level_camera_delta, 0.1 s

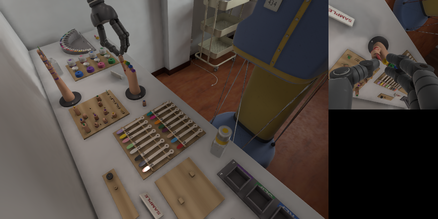R -215 375 687, 29 92 -25, 93 -34 -16, 11, tips 0 -19 177, 15 15 178, -15 14 178. Base. Camera 1365, -4 75 66, 100 5 0

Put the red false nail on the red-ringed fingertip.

R500490500501495502527t500482501i500513500m500514500 B500500500
